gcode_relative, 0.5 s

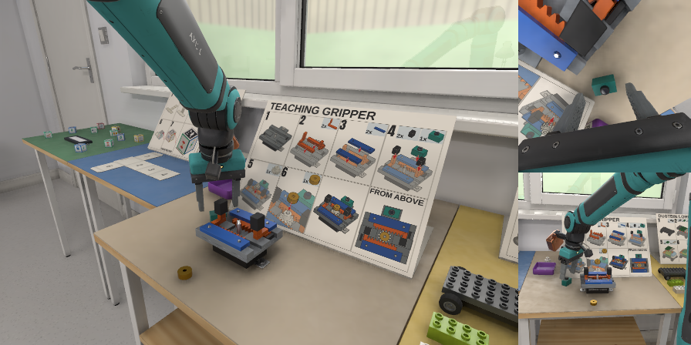R 659 38 50, 17 9 -98, -46 89 0, 66. Camera 78 -177 351, 92 19 -35, 20 -98 -1

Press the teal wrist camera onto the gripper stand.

G91 G1 X1.3 Y1.3 Z-15.9
